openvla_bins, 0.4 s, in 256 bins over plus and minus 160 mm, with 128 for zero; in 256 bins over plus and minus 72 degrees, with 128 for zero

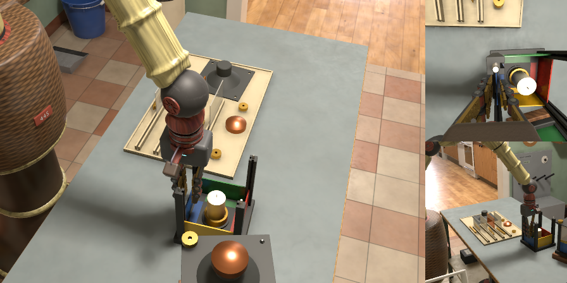R -51 111 991, -1 69 72, 97 19 -16, 17. Base. Camera 881, 2 -69 -72

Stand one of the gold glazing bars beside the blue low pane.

117 100 115 128 128 128 39 128 128 128
